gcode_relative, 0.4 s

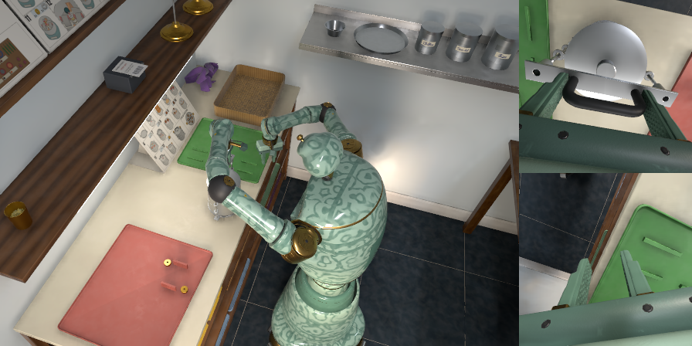R 447 -242 93, 0 1 -100, 68 74 1, 38. L 529 14 242, 0 1 -100, -14 99 1, 91. Base. Camera -116 998 1556, 29 -59 -75, -88 -47 4

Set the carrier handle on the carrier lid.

T2 G91 G1 X-0.1 Y0.0 Z-2.5 A0.0 B0.0 C0.0 S81.2
